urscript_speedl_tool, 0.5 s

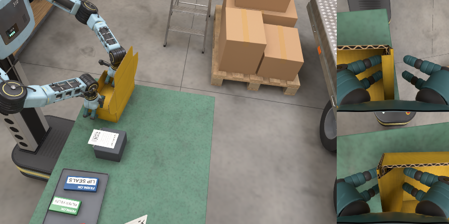R -291 1115 872, -1 100 10, 27 -9 96, 37, tips 19 -26 111, 19 26 111, -19 27 111, -19 -26 111. L -232 1127 1103, -20 96 19, 30 -13 95, 36, tips 19 26 111, 19 -27 111, -19 -27 111, -19 27 111. Base. Camera 1135, 4 78 62, 100 -6 0

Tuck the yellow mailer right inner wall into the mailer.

speedl(in_tool([0.015, -0.030, 0.007, 0.22, 0.42, 0.00]), a=5) # right
rq_move(170) # right
set_thumb([0.000, 0.000, 0.000]) # right
set_index([0.000, 0.000, 0.000]) # right
set_middle([0.000, 0.000, 0.000]) # right
set_ring([0.000, 0.000, 0.000]) # right
speedl(in_tool([0.000, 0.001, 0.000, 0.00, 0.00, 0.00]), a=5) # left
rq_move(171) # left
set_thumb([0.000, 0.000, 0.000]) # left
set_index([0.000, 0.000, 0.000]) # left
set_middle([0.000, 0.000, 0.000]) # left
set_ring([0.000, 0.000, 0.000]) # left
set_base([0.000, 0.000, 0.000])
